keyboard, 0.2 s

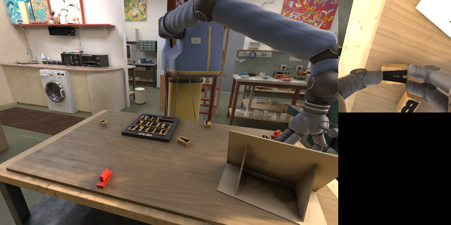R 460 342 474, -1 100 0, -100 -1 -5, 39, tips 0 -31 159, 15 30 160, -15 30 160. Base. Camera 1266, 1 36 93, 100 -3 0

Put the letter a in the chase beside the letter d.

> a34 r20 w22 e7 x15 thumb 0 1 -1 index 0 -1 -1 middle 0 -1 -1 B 0 0 -0.1
